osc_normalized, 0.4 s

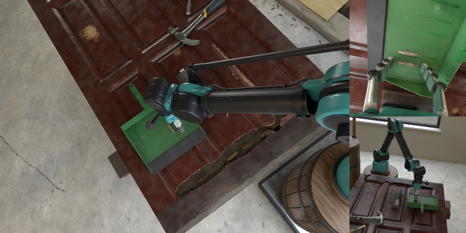R 602 -571 843, 0 0 -100, 1 -100 0, 78. Camera 630 -207 1793, -4 -37 -93, -81 55 -19

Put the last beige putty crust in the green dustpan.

[-0.022, 0.034, 0.212, 0.000, 0.000, 0.000, -1.00]
